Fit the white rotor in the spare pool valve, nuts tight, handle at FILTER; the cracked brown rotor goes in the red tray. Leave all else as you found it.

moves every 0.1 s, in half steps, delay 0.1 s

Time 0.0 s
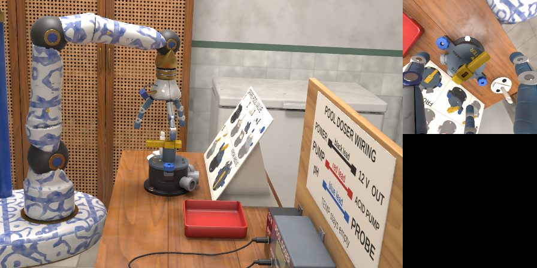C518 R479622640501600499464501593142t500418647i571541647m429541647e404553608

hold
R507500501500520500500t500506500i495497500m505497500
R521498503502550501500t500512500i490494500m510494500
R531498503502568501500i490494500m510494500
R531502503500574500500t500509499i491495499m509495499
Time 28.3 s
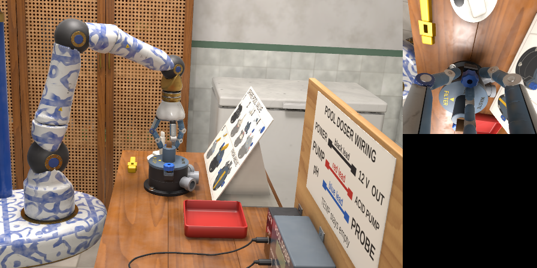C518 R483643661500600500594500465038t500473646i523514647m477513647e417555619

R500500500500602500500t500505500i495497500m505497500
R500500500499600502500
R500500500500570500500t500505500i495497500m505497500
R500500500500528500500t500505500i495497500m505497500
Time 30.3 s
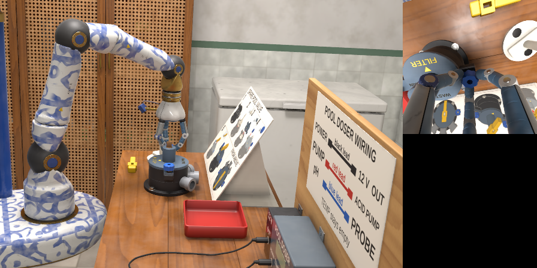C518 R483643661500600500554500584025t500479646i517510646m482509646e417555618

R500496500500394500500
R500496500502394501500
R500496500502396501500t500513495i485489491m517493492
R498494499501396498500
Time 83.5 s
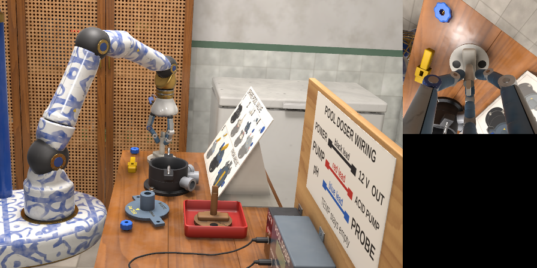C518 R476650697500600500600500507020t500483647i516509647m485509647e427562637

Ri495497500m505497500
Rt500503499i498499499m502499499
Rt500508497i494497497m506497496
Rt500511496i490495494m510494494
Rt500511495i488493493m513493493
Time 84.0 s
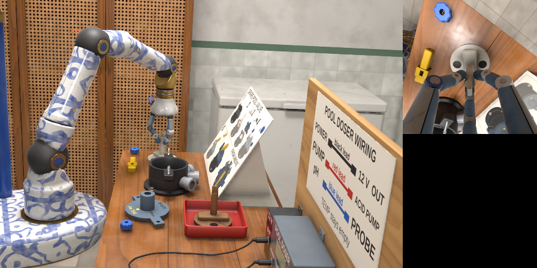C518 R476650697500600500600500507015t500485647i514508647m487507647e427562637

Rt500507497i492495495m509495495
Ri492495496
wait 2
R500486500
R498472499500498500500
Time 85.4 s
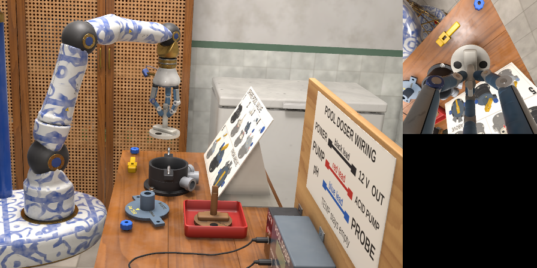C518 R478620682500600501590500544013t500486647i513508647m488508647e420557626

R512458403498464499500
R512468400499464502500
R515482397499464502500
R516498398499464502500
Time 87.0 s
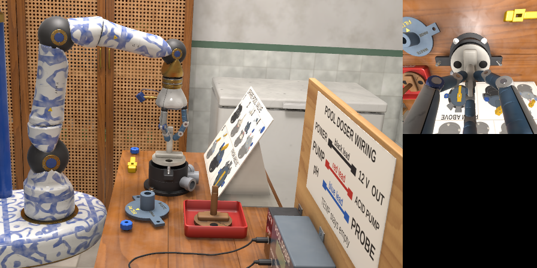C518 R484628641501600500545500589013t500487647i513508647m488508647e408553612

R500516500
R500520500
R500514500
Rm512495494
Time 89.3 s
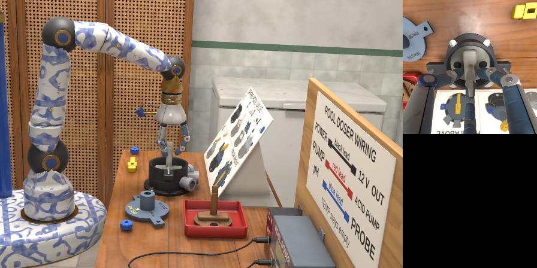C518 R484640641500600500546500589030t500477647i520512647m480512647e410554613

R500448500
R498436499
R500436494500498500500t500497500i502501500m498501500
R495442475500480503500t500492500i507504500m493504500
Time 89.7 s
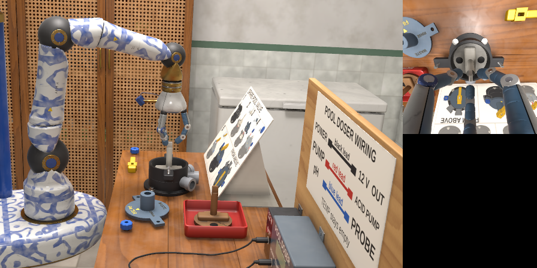C518 R484629640501600500546500589030t500477647i520512647m480512647e408553612

R486452451500460503500t500489500i509505500m490505500
R482482429500450500500t500492500m492504500
R479514414500448500500
R478534412500448500500
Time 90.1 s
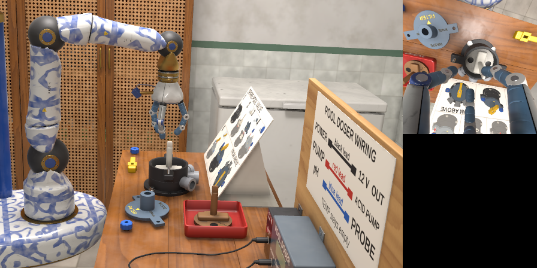C518 R481622628500600500518500598050t500467647i528516647m472517647e403553609

R478542415498448499500
R479548416498448499500
R481554418498448499500
R481558423498448499500
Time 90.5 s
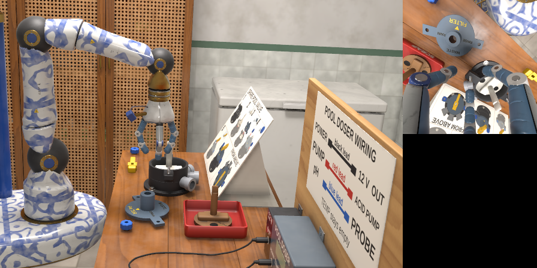C518 R476632609500600501478499598051t500466647i529517647m471517647e396553605

R482560429498448499500
R486558443497454500500
R490550462497466500500
R496530480498480499500
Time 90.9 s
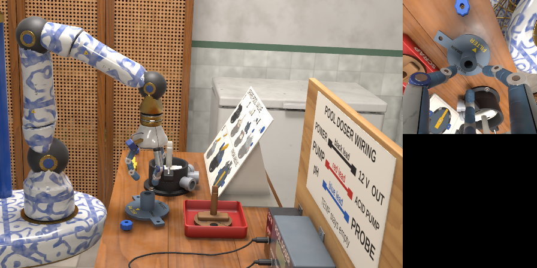C518 R473645595500600500445499584051t500466647i529517647m471517647e396553604

R498508493
hold
hold
R502522501
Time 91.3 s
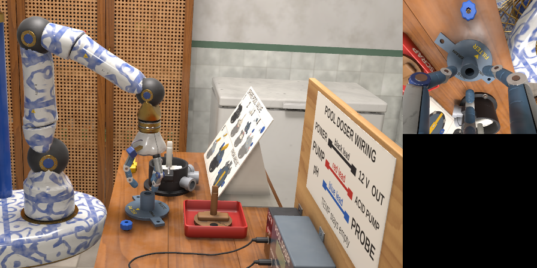C518 R472647594500600500441500580051t500466647i529517647m471517647e397553604

R502544501
R503550500
R501544498
R498526499
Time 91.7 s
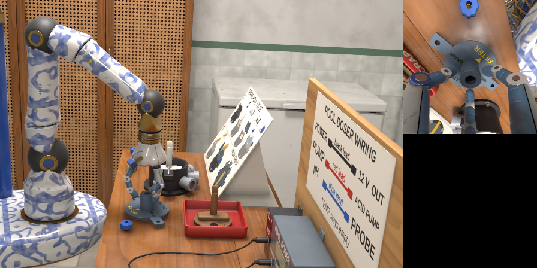C518 R472656594500600500441500580051t500466647i529517647m471517647e401553605

R500508500500500500500
hold
Rt500503500i497498500m503498500
Rt500505500i495497500m505497500
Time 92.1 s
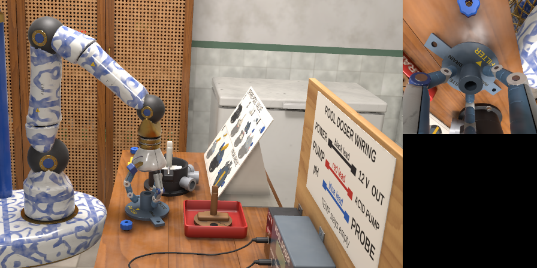C518 R472658594500600500441500580051t500466647i529517647m471517647e404553606

Rt500505500
Rt500505500i495497500m505497500
Rt500505500i495497500m505497500
Rt500505500i495497500
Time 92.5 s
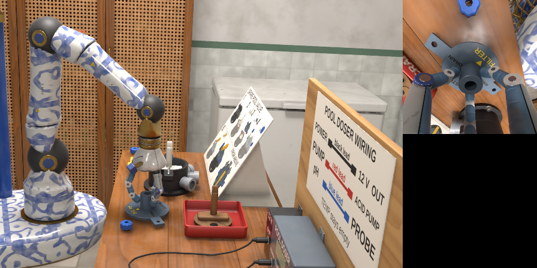C518 R472658594500600500441500580039t500472647i524514647m476514647e404553606

Rt500505500i499500500m502499500
Rt500503499i495498498m504498498
Rt500507497i489494495m510494496
Rt500512494i483490491m516490492
Rt500509496i486492494m513493494
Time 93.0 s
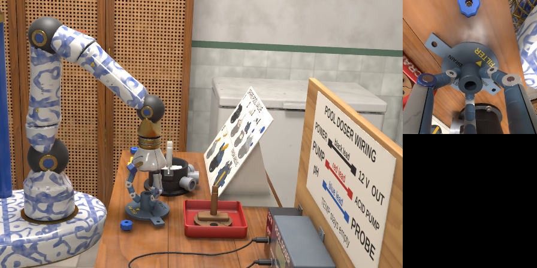C518 R472658594500600500441500580035t500476647i522513647m478513647e404553606

Ri487492495
Ri488493495
Rm512494495
hold
R500496500
R500486500
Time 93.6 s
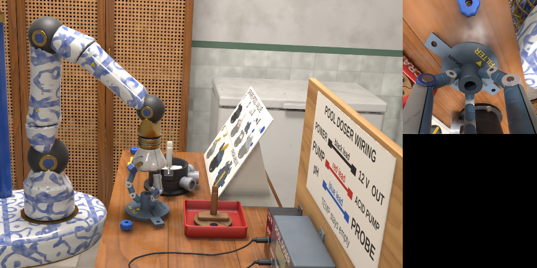C518 R472658594500600500441500580034t500476646i522513647m478512646e404553606

R500472500
R499450502500504500500
R499428502500510500500i487492494m513493494
R502408504500512500500t500511496i485491493m515493494
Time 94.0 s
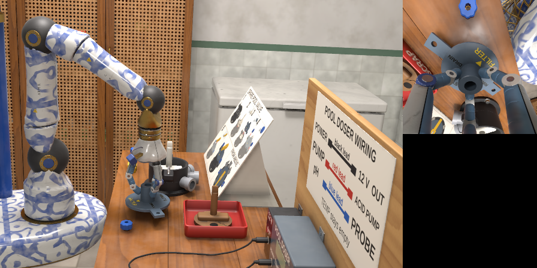C518 R472650594500600500442500582034t500476646i522513647m478512646e400553605

R504398511502514501500t500512495i483490492m516492492
R507400529500514503500t500513495i482490492m517491492
R512406547500514503500
R518422568500516500500
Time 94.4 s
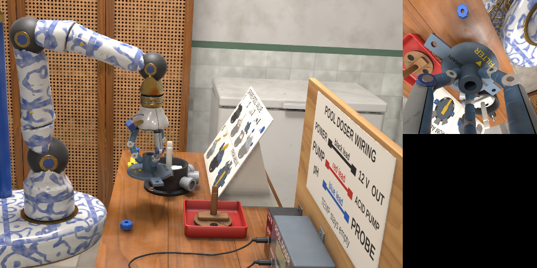C518 R473629598500600500451500587033t500476646i522512647m479512646e393554603

R522436582500516500500
R524452595500514503500
R528468600502514501500
R528482603502514501500
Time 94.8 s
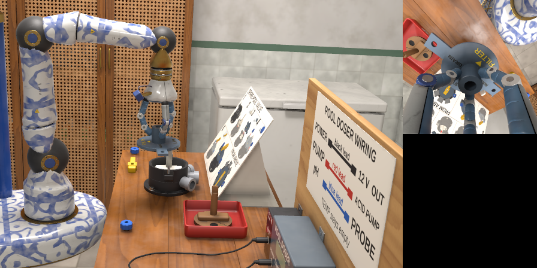C518 R478616617500600499462501592033t500476646i522512647m479512646e396553605

R526494602502514501500
R524506592503514500500
R518516571501512498500
R510520538
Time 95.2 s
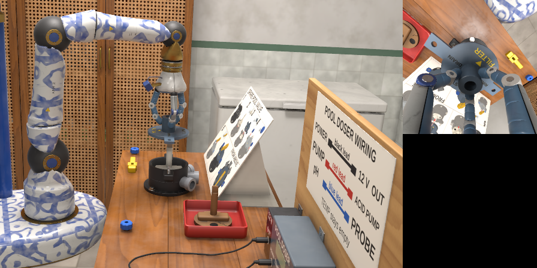C518 R483616638500600499472500596033t500476646i522512647m479512646e406553610

R504522511
R500514500
hold
hold
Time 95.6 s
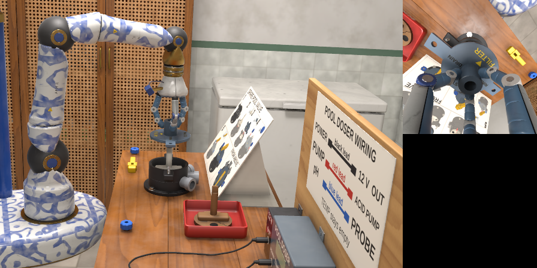C518 R484619641500600500473500596033t500476646i522512647m479512646e408553612

hold
R500512500
R500528500
R500538500
R500542500
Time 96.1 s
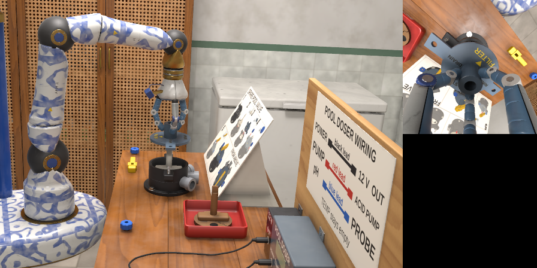C518 R484622641500600500473500596033t500476646i522512647m479512646e408553612

R500544500
R500542500
R498524499
R498506499
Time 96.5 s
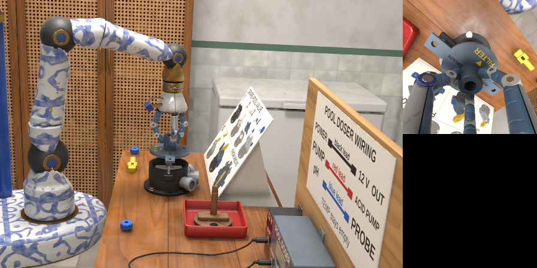C518 R484632641500600500473500596033t500476646i522512647m479512646e410553612

hold
hold
R500500500500502500500
R499504502
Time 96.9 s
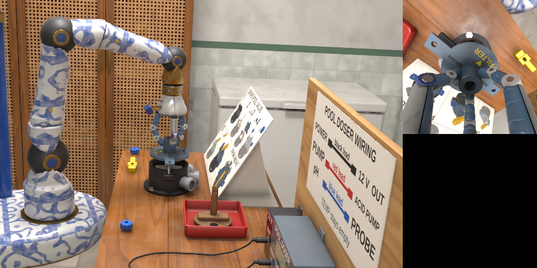C518 R484633641500600500473500596033t500476646i522512647m479512646e409553612

R499510502
R498512499
R500508500
R500502500
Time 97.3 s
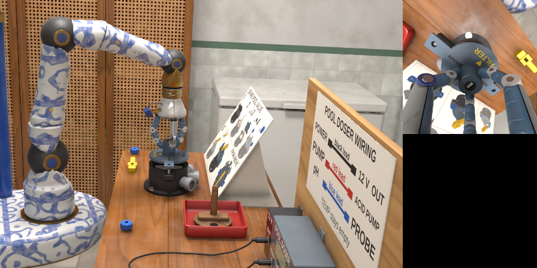C518 R484636641500600500474500597033t500476646i522512647m479512646e410554612

hold
hold
R500518500
R500534500t500510496i486493494m513494495
R500526500t500503499i495497499m504498499
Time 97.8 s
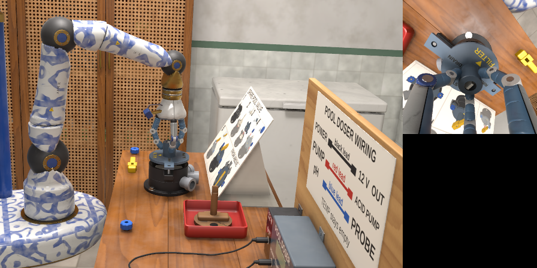C518 R484637641500600500474500597033t500476646i522512647m479512646e410554613

Rt500499500i501500500m499500500
Rt500499500i501501500m499501500
Rt500498500i502501500m499501500
Rt500498500i502501500m498501500
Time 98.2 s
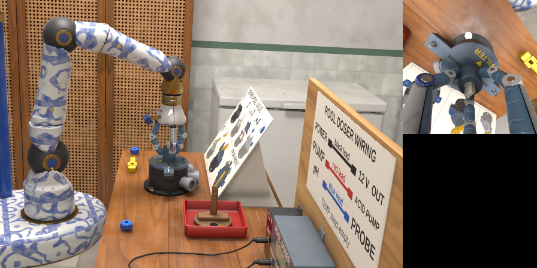C518 R484641641500600500474500597038t500474646i523513647m477513647e411554613

Rt500494500i505503500m495503500
Rt500494500m495503500
hold
hold
hold
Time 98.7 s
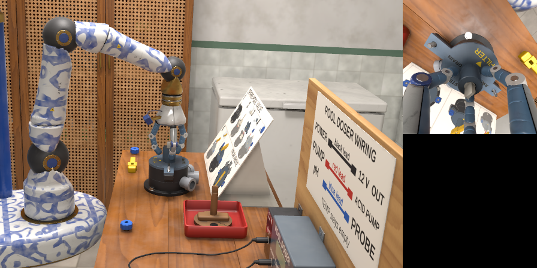C518 R484641641500600500474500597049t500468647i528516647m472516647e411554613

hold
R500472500
R500446500
R500434500
R499436504500496500500t500503500i497498500m503499500
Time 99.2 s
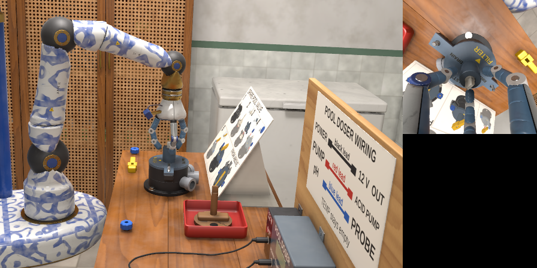C518 R484635641500600500474500597050t500467647i528516647m471517647e409553612

R485444530502480501500t500502499i496498498m503498499
R472460558500462503500t500507498i490495497m509495497
R464488579499454502500t500501500i498499500m501499500
R457514590500450500500t500504499i494497498m506497498
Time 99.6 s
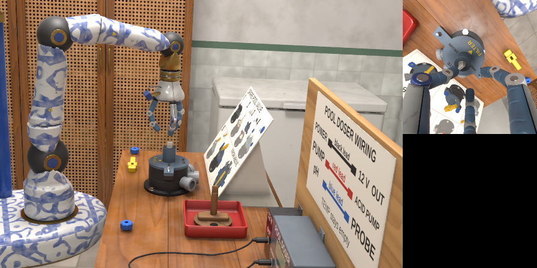C518 R481623647500600500460500592042t500470646i524514646m475515646e407553612

R458530593500450500500t500499501i503502501m498501501
R456538591502450501500
R457542590502450501500
R459544588503450500500i502501501m498501501
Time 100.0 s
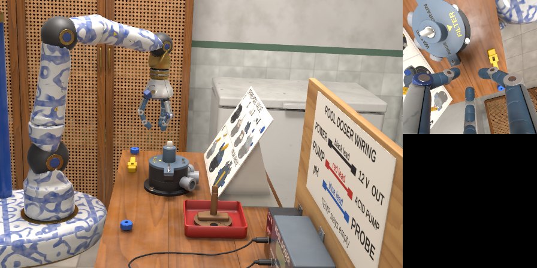C518 R471628667500600499429500570039t500472646i523514646m477514645e410554616

R459546588503450500500
R460548587501450498500
R461550585501450498500
R461552585502450501500
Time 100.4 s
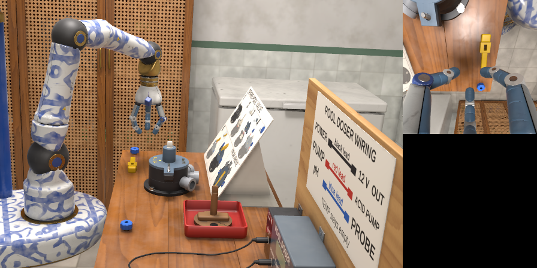C518 R462638687500600499408501538042t500471646i525515646m475515646e415555624

R461554585502450501500
R462554581503450500500
R468550568503456500500
R476544553503466500500
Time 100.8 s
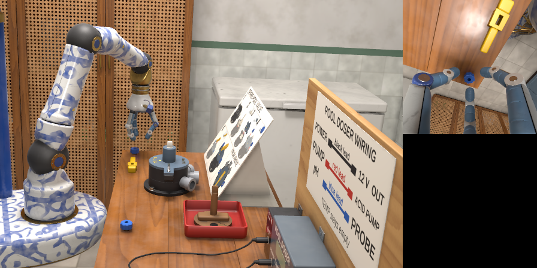C518 R453650705500600499400500501042t500471646i525515647m475515646e422560636

R487528531503480500500
hold
hold
hold
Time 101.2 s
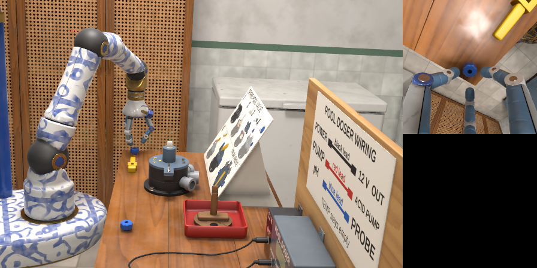C518 R450656713500600500401500484042t500471646i525515647m475515646e425563641

R502534501
R502562501
R502546501
hold
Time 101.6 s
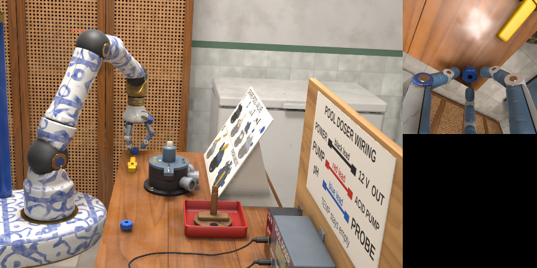C518 R450663713500600500401500484042t500471646i525515647m475515646e427565643

R500500497
Rt500502500i498498500m502499500
Rt500504500i496497500m504498500
hold
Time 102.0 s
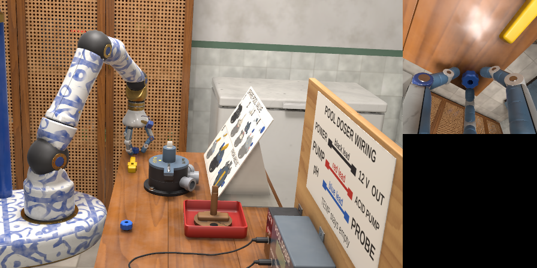C518 R450665713500600500401500484042t500472646i525515647m475514646e427565644

Rt500504500i496498500m504498500
Rt500504500i496498500m504498500
Rt500504500i496498500m504498500
Rt500504500i496498500m504498500
